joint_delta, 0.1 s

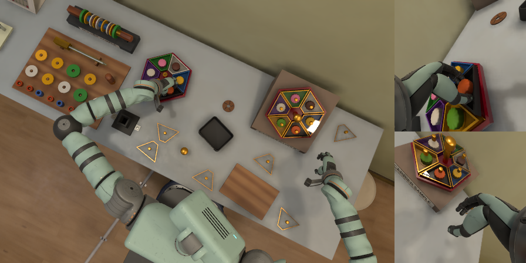R joints 96 99 -85 119 88 -56 62, 531 -333 127, 0 0 -100, 99 10 0, 37, tips 13 15 104, 20 63 105, 5 64 105. L joints 50 86 -43 111 84 -55 42, 546 327 43, 0 0 -100, -95 31 0, 35, tips 13 -14 105, 20 -62 105, 5 -61 105. Torso joints 150. Base. Camera 256 75 1279, 15 5 -99, 46 -89 2

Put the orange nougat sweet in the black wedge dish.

R500500500500500500500499t500500500i500500500m500500500 L507506502503512492501503t500500500i500497500m500498500 B500500500
